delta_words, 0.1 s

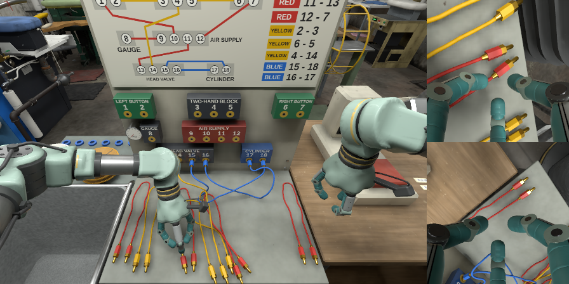R 291 433 293, 13 99 5, -93 14 -34, 27, tips 0 -21 147, 19 11 147, -19 11 147. L -95 599 262, 15 88 -45, 29 -47 -83, 27, tips 0 21 147, 19 -11 147, -19 -11 147. Base. Head 0 40. Camera 1532, 0 65 76, 100 0 0

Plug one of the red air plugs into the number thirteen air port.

R right 0 close 1t500500500i500500500m500500500 L right 4 down 4 near 9 tipnear 3 tipright 1 close 4t500498499i497502499m503502499 B500500500
